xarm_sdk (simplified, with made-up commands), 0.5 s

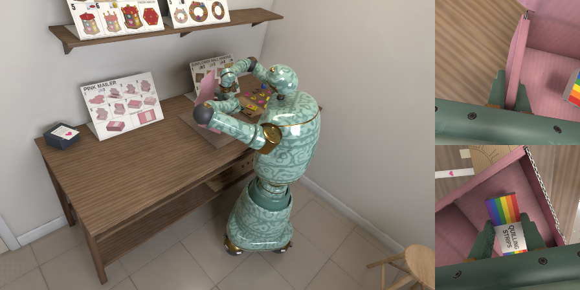R 434 -74 977, -1 0 -100, -96 29 1, 39. L 449 76 934, 55 0 -84, 0 -100 1, 9. Base. Camera 34 1234 1819, 22 -74 -64, -91 -39 13
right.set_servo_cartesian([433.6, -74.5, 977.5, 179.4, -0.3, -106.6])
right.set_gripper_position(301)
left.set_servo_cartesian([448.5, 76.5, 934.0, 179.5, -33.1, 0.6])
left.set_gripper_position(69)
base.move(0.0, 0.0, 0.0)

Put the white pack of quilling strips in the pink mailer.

right.set_servo_cartesian([434.2, -74.1, 929.6, 179.4, 0.0, -106.5])
right.set_gripper_position(225)
left.set_servo_cartesian([448.2, 76.2, 934.4, 179.3, -33.1, 0.6])
left.set_gripper_position(0)
base.move(0.0, -0.1, 0.0)
